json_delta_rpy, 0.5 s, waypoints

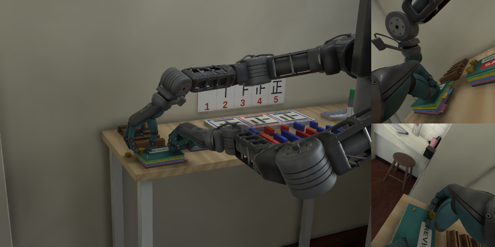R 693 -120 42, 1 1 -100, 97 24 1, 27, tips 15 26 124, 24 67 126, 6 68 126, -10 40 66. L 594 -129 37, 58 -35 -74, -63 38 -67, 0, tips 15 -48 122, 25 -50 126, 7 -51 126, -10 -41 62. Base. Camera 578 1203 541, -1 -95 -30, -100 1 2

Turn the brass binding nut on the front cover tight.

{"right": {"position": {"x": 1.2, "y": -0.2, "z": -1.8}, "rotation": {"roll": 0.2, "pitch": 0.1, "yaw": -4.1}, "grip": 0.00, "thumb": {"thumb_x": -0.7, "thumb_y": 7.2, "thumb_z": 0.3}, "index": {"index_x": 0.0, "index_y": -8.5, "index_z": -0.4}, "middle": {"middle_x": 0.0, "middle_y": -8.8, "middle_z": 0.1}, "ring": {"ring_x": 0.0, "ring_y": 0.2, "ring_z": -0.7}}, "left": {"position": {"x": -1.0, "y": 1.3, "z": -6.1}, "rotation": {"roll": 0.3, "pitch": 0.5, "yaw": 0.1}, "thumb": {"thumb_x": 0.0, "thumb_y": -0.4, "thumb_z": 0.0}, "index": {"index_x": -2.7, "index_y": 7.0, "index_z": -2.4}, "middle": {"middle_x": -0.3, "middle_y": 5.9, "middle_z": -2.5}, "ring": {"ring_x": 0.0, "ring_y": 0.0, "ring_z": 0.1}}, "base": {"forward": 0.1, "left": -0.2, "turn_left": 0.0}}
